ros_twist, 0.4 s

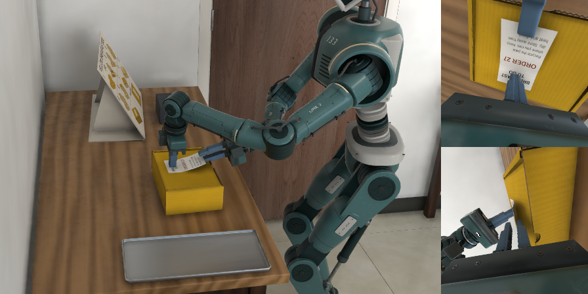R 479 235 103, 91 30 -27, -25 -8 -96, 12. L 567 264 90, 7 -19 -98, -31 93 -21, 0. Base. Camera 364 1872 976, 4 -89 -46, -100 -6 4

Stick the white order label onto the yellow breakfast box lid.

right_twist: {linear: {x: -0.018, y: -0.137, z: 0.060}, angular: {x: -0.21, y: 0.61, z: 0.00}}
right_gripper: {position: 0.012}
left_twist: {linear: {x: 0.000, y: 0.000, z: 0.000}, angular: {x: 0.00, y: 0.00, z: 0.00}}
left_gripper: {position: 0.000}
cmd_vel: {linear: {x: 0.000, y: 0.000}, angular: {z: 0.000}}
